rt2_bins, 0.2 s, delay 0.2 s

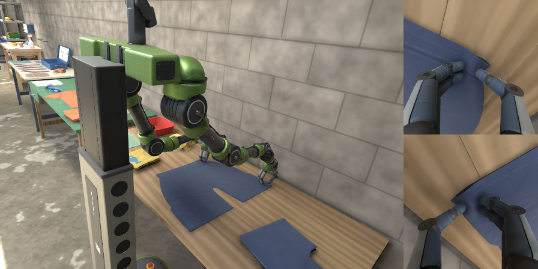R 749 -187 17, 0 0 -100, -91 42 0, 22, tips 0 -18 143, 12 21 145, -12 21 145. L 628 226 17, -1 0 -100, 94 34 -1, 20, tips 0 18 142, 12 -20 145, -12 -19 145. Base. Camera -430 -879 850, 62 68 -39, 76 -65 7

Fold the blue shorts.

0 128 128 127 128 128 128 247 128 123 131 128 131 130 128 130 129 128 128 126 128 128 128 255 128 133 132 128 125 130 128 125 131 128 128 128
